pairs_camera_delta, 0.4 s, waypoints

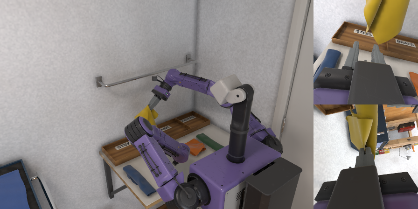R -35 13 1458, -60 79 -10, 58 35 -73, 2. L -15 211 1434, -63 -10 77, 75 -32 58, 32. Base. Camera 1001, -3 -89 -45

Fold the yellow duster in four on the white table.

R: position x=+0 y=+0 z=+0 grip=-2 | L: position x=-12 y=-8 z=+12 rotation rx=-0.4 ry=+0.2 rz=-0.2 | base forward=+0 left=+0 turn_left=+0.0
